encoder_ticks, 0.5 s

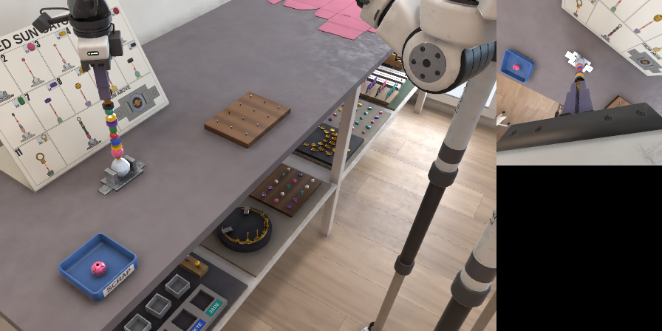R joints 41 110 -102 82 -68 81 16, 825 -3 220, 0 1 -100, 36 -93 0, 3. Torso joints 663. Camera 448 711 696, 10 -75 -65, -99 -16 3
2512,3304,887,2980,1278,2973,2235,3,663

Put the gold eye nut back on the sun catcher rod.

2511,3296,892,2980,1266,2983,2865,34,664
